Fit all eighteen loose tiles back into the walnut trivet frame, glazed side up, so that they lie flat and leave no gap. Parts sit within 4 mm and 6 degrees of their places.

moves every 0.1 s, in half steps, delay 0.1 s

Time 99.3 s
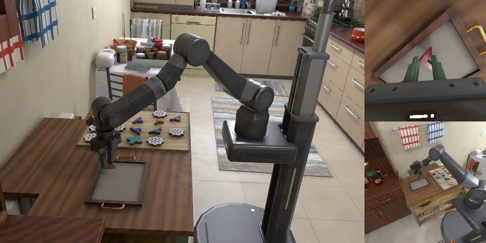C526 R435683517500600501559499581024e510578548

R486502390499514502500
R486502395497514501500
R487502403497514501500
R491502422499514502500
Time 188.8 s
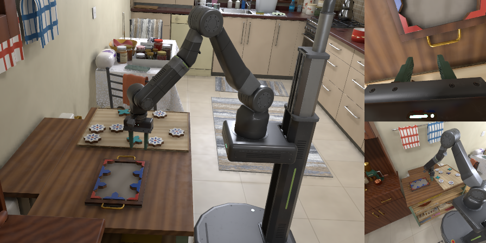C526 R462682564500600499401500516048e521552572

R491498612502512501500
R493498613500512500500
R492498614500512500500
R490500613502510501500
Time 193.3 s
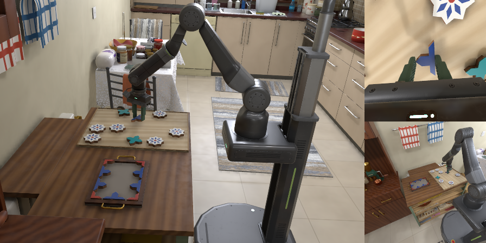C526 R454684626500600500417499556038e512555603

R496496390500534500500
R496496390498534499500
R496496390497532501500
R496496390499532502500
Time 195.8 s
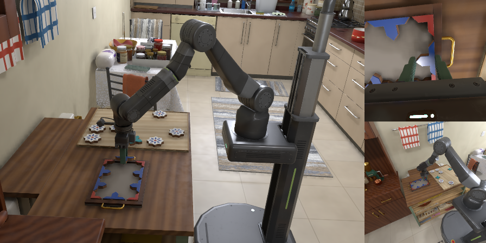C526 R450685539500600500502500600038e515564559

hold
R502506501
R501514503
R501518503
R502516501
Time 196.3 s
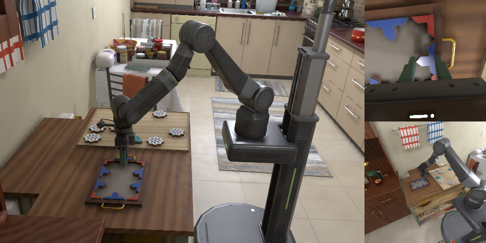C526 R449688539500600500502500600038e514565558

R502512501
R502506504
R501500506
R501498506
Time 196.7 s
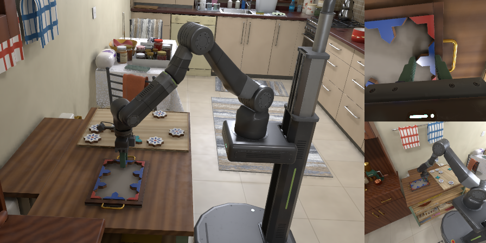C526 R449690540500600500502500600038e513566558

R502500504
R502500504500500500510
R502500504500500500507
hold
hold
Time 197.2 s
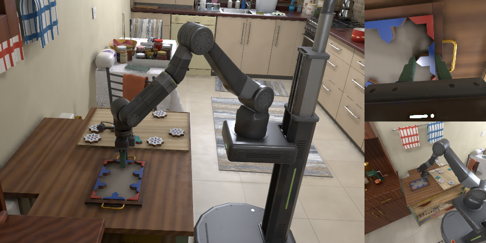C526 R449690540500600499502501600048e513566558

R502498501
hold
hold
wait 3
R501478503
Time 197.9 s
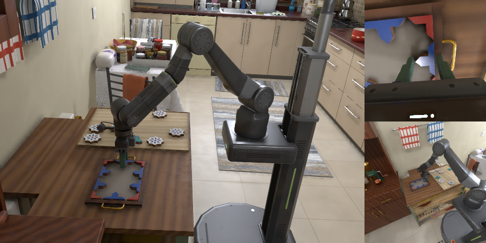C526 R449690540500600500502500600045e513566558

R501460510500498500515
R496462543500496500500
R490476580500494500500
R487484604500494500500
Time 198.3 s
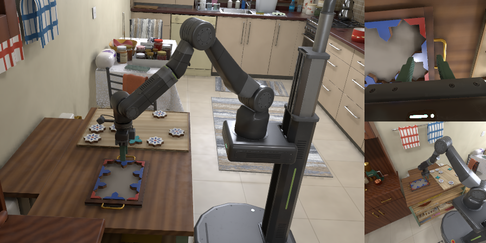C526 R448684548500600500499500600055e514562564

R486488608500494500500
R486492608500492500500
R486494608500492500500
R487496611502494501500
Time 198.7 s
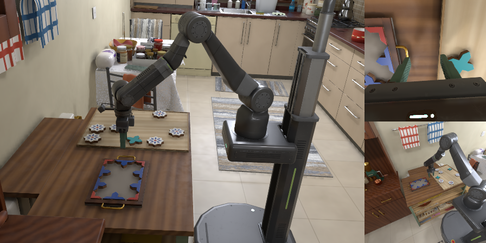C526 R445682572500600499494501600060e512559576

R487496611502494501500
R486496608500492500500
R486496608500492500500
R486498608502494501500
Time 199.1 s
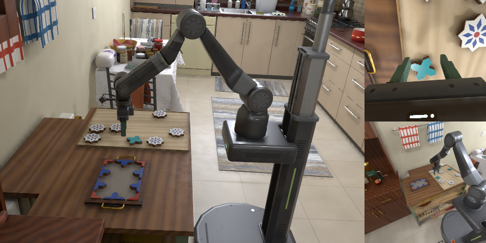C526 R441682595500600499488501599060e509559589

R486500608502494501500
R486500608503494499500
R486500608501494498500
R486500608500492500500
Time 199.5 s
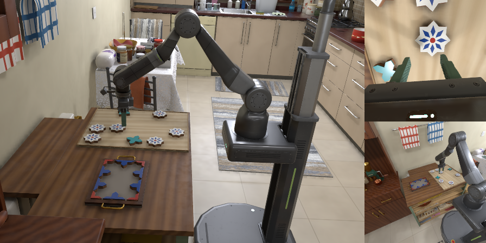C526 R438682619500600500484500599060e506562601

R486502608500492500500
R486504608502494501500
R484506607502494501500
R487508604502492501500
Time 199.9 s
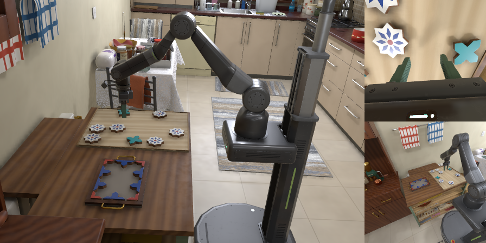C526 R434683642500600500478500598060e502567614

R488508598500492500500
R491512578500494500500
R494514556502494501500
R497508527
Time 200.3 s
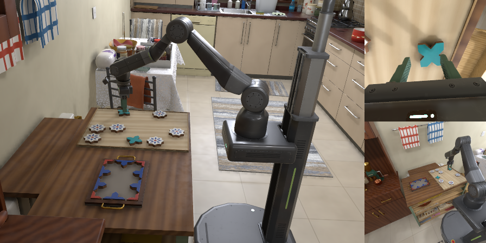C526 R432686660500600499473501596060e499574624

R500502507
R501498498
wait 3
R502498497
R502498494
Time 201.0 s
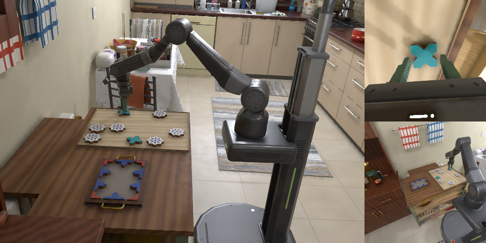C526 R432686661500600500472500596060e499575625

hold
hold
hold
R503506499
R500514500
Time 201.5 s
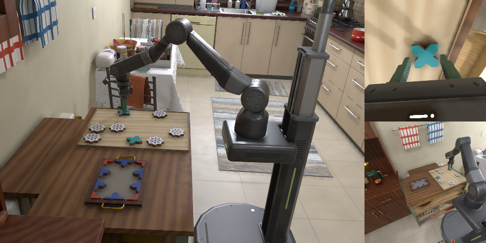C526 R432686660500600500472500596060e499575624

R500520500
R501520498
R504516498
R503508499
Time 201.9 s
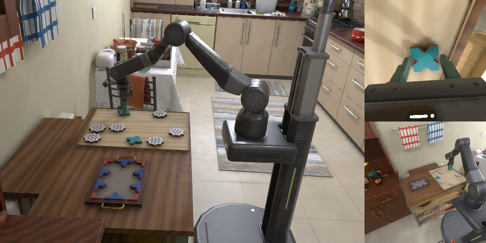C526 R432691661500600500472500596060e498577625

hold
R501498498
R501498498500500500483
hold
hold
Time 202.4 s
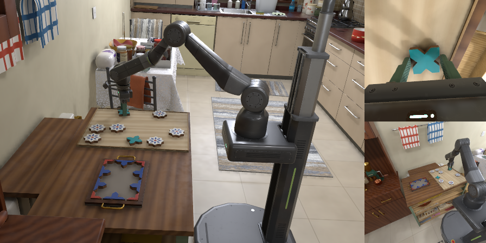C526 R432692661500600500472500596060e497578625

hold
hold
hold
R503478495500498500500
R504460486
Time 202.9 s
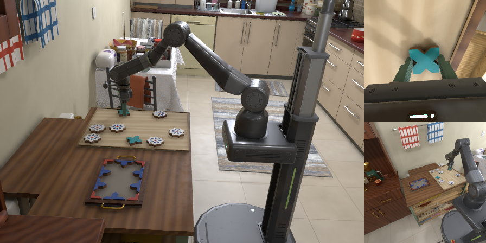C526 R432691661500600500472500596051e498577625

R508464452500494500500
R512480417500492500500
R516488393500490500500
R516492388500490500500
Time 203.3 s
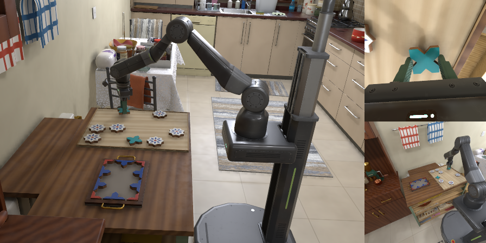C526 R433685648500600500468500595051e501569616

R516494388500490500500
R514496387500490500500
R517494387500488500500
R516496388498488499500
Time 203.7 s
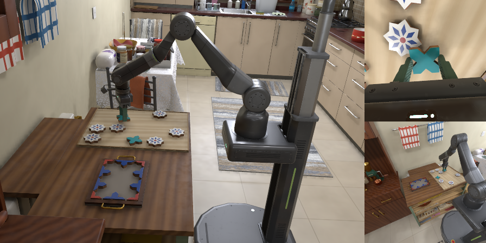C526 R436684624500600501461499592051e504564602

R516496388498490499500
R516498388500490500500
R516498388500490500490
R515498390499490502500
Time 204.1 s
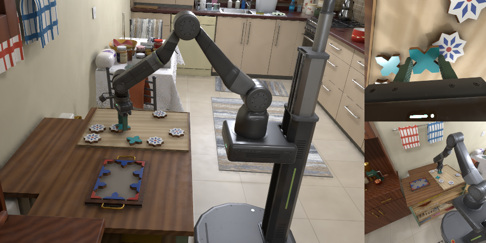C526 R440684600500600501453499588051e507562589

R517498391499488502500
R518498390498488499500
R516498388498490499500
R515500390500490500500
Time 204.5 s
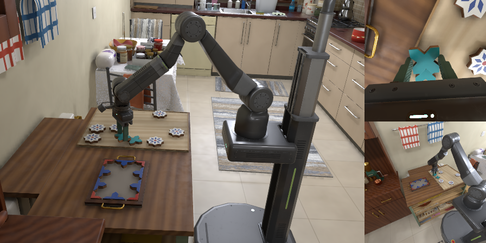C526 R443684576500600500446500584051e510561576

R515498390500488500500
R517498391498488499500
R517500391497490501500
R515502390499490502500
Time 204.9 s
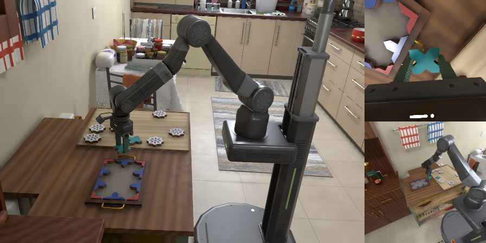C526 R446684552500600500439500579051e513563564

R516502393500490500500
R515502402498490499500
R512504424497488501500
R509506446499490502500
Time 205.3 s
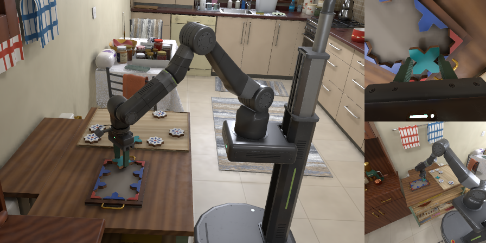C526 R449685529500600500433500575051e516567553

R506502473500494500500
hold
hold
hold
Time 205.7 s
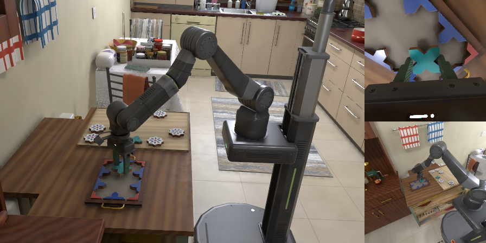C526 R449686524500600500430500572051e516568551

hold
hold
R502498504
R503498507
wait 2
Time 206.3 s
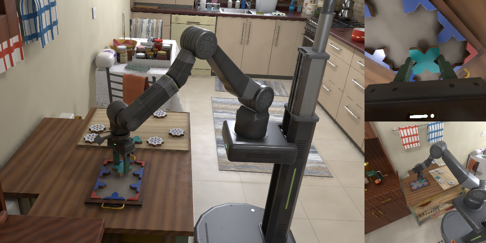C526 R450686525500600500430500572051e516568551

hold
R502506501
R502516501
R502518501
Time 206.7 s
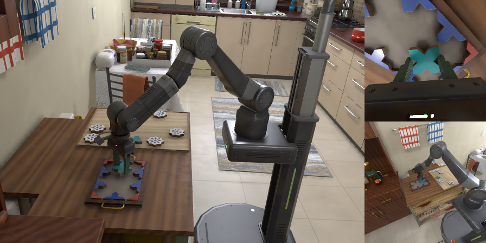C526 R450688525500600500430500572051e515569550

R502514501
R502510501499500502500
R502506501
R501502503
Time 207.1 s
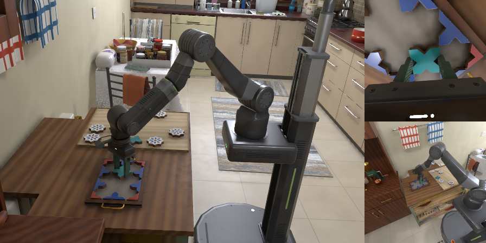C526 R450691524500600500430500572051e514571550

R501502503500500500510
R502500501500500500507
hold
hold
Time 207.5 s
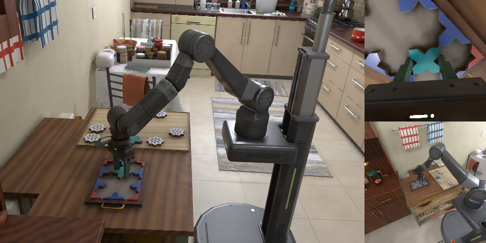C526 R450691524500600500430500572061e514571550

hold
hold
hold
hold
hold
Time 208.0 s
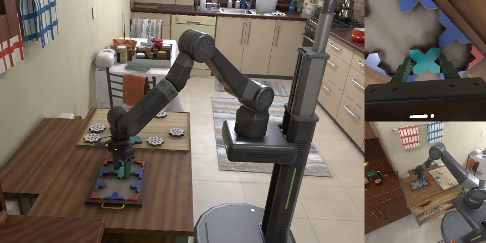C526 R450691524500600500430500572058e514571550

hold
R502478504
R502458511500502500503
R505454544500506500500
R506466581500512500500
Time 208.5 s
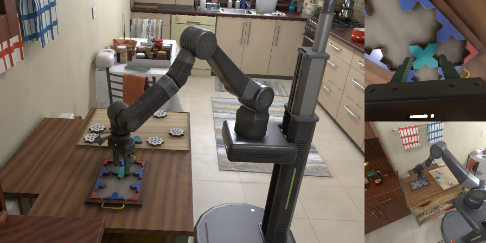C526 R450685528500600500432500573058e516566553

R508478604500514500500
R509486609500516500500
R510492612500516500500
R511496615500514500500
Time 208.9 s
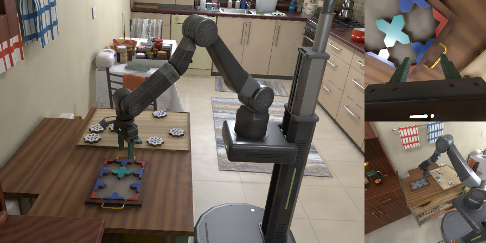C526 R451682551500600500441500581061e517559565

R511498615500514500500
R510502612500516500500
R509506609502516501500
R510510605503514499500
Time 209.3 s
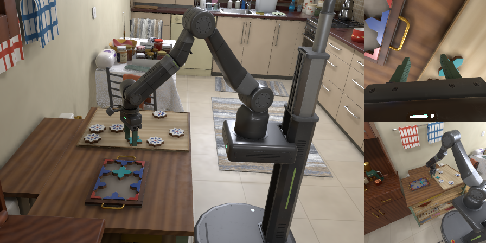C526 R453683575499600500450500587061e516555578

R508516582500514500500
R506520557500514500500
R505514529
hold
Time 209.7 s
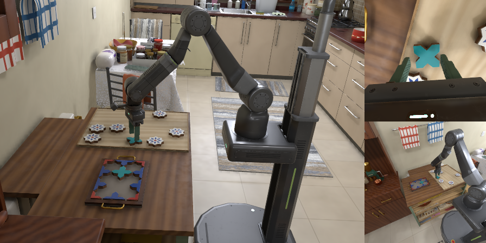C526 R454686588500600500458500591061e513556584

R502498501500502500500
hold
hold
R501506498
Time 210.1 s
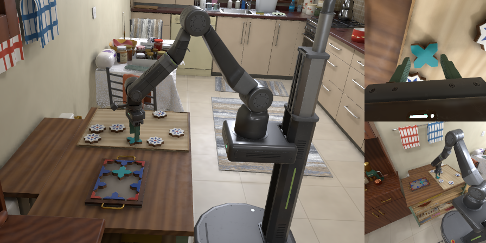C526 R454686588500600500459500591061e513556584

R500514500
R500520500
R502522501
R503516499
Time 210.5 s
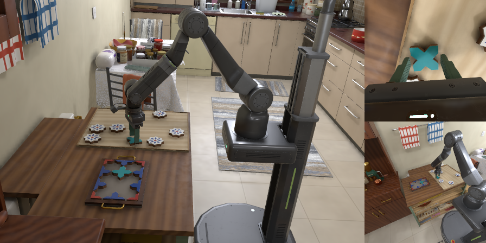C526 R454690588500600500459500591061e511558584

R502506501
hold
R502500501502500501482
hold
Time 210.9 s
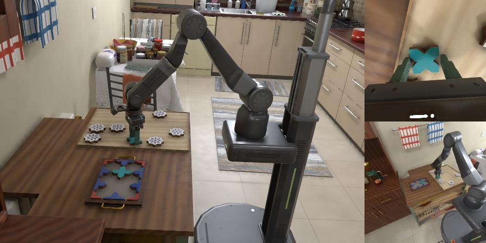C526 R454691588500600500459500591061e510559584

hold
hold
hold
hold
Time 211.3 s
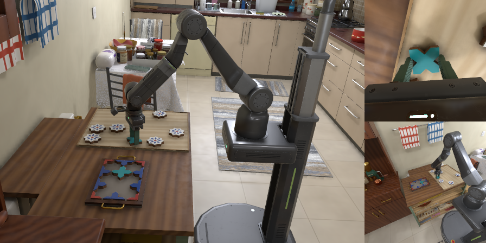C526 R454692588500600500459499591051e510559583

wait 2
R501478498
R501460491
R500464460500494500500
R497480424500490500500
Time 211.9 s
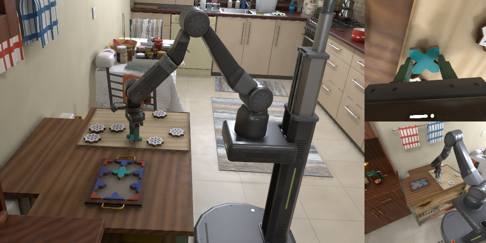C526 R454686585500600500457500590051e513556582

R496488401500490500500
R496492394498488499500
R496494394498488499500
R496496394499488502500
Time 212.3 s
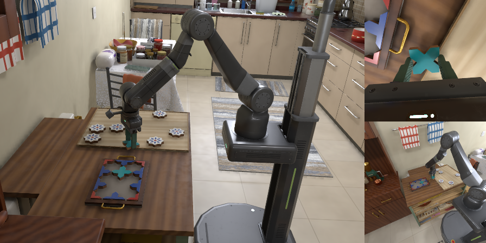C526 R452684562500600500450500586051e515558571

R496498394499488502500
R496498394500488500500
R496498394500490500500
R496500394497490501500
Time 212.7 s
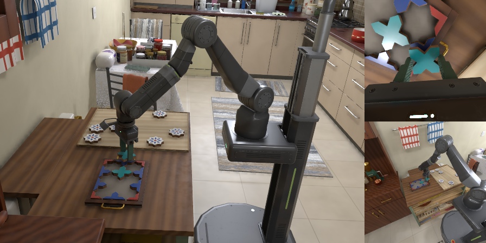C526 R451684539500600501442499582051e517563558

R496500397497488501500
R496500397500488500500
R497502400500488500500
R495502406499488502500
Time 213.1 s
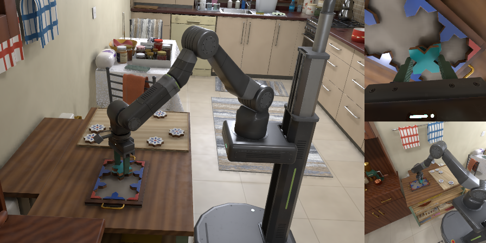C526 R450685516500600501435499576051e517570547

R496504426497488501500
R500506450498490499500
R501504477500494500500
hold
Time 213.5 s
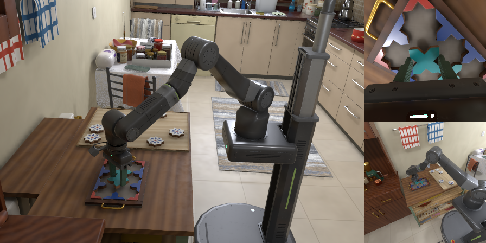C526 R449686504500600501430499572051e517576541

hold
hold
R502506501
R502514501
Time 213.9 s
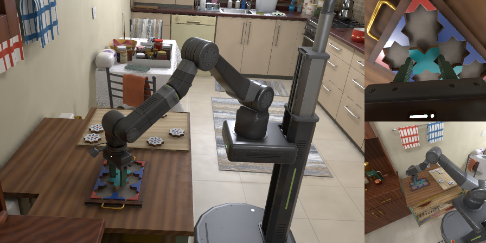C526 R449687504500600501430499572051e517576541

R502518501
R502516501
R502510501
R501504503
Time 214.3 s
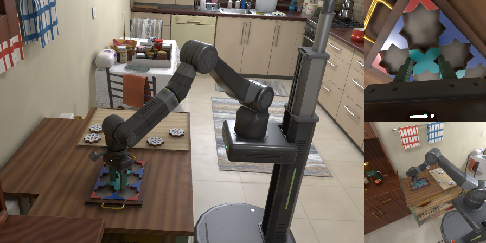C526 R449691504500600501430499572051e516578540

R501502503
R503502502499500502510
R502500501499500502507
hold
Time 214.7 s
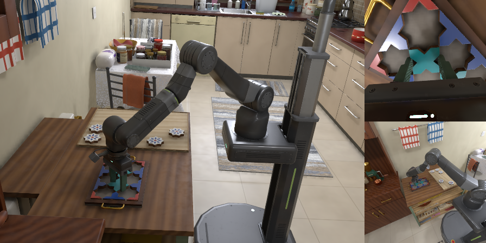C526 R449691504499600500430499572051e516578540

hold
hold
hold
R503476502
R505458511500502500519
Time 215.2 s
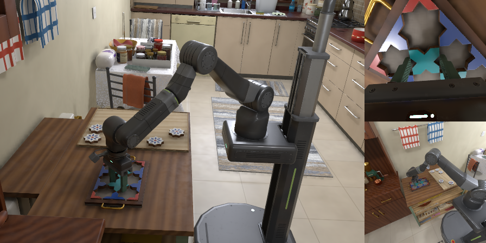C526 R449691504499600500430499572058e516577540

R516456542500506500500
R528468578500510500500
R535478600498514499500
R536486605498514499500
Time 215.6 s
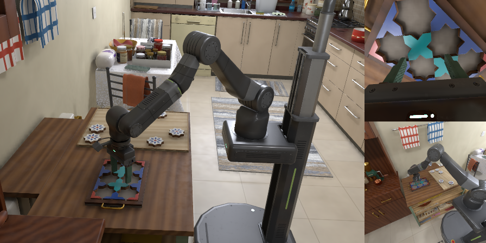C526 R453683515499600500434499575077e520566549

R535492607500512500500
R538492606502512501500
R539494607501514498500
R538496606501514498500
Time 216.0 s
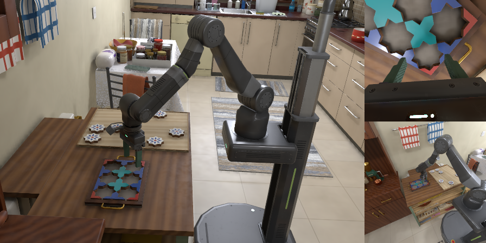C526 R461682538499600500442500581077e523556560

R537500608500512500500
R538500606500512500500
R538502606500512500500
R538504606501514498500
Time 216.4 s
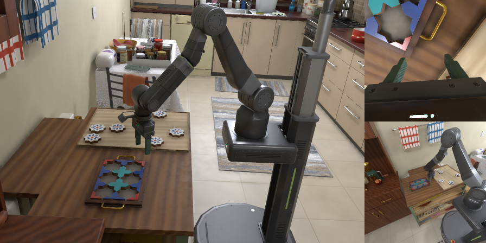C526 R468682561499600499450500587077e525549572

R536506605503514499500
R533510599502512501500
R528514578500512500500
R521516555501512498500
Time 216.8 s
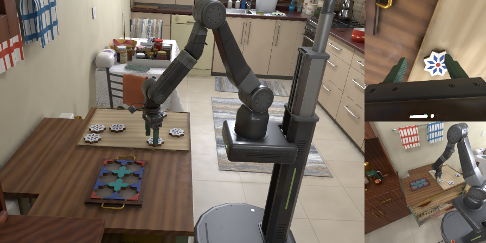C526 R476684583499600499459500591077e525547582

R513512528
R506504509502502501500
hold
hold
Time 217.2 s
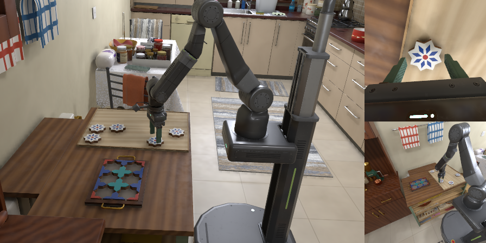C526 R478686588500600500463500593077e524547583

hold
hold
R500498500
hold
hold
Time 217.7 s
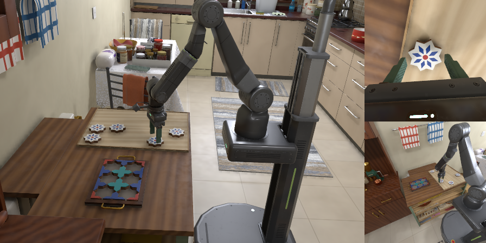C526 R477686588500600500463500593077e524547583

hold
R502508501
R502516501
R504516501
R504514501
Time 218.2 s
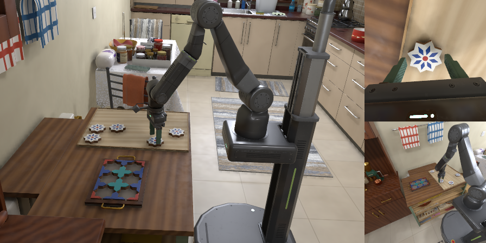C526 R477688588500600500463500593077e522549583

R502510501
R502506501
hold
hold
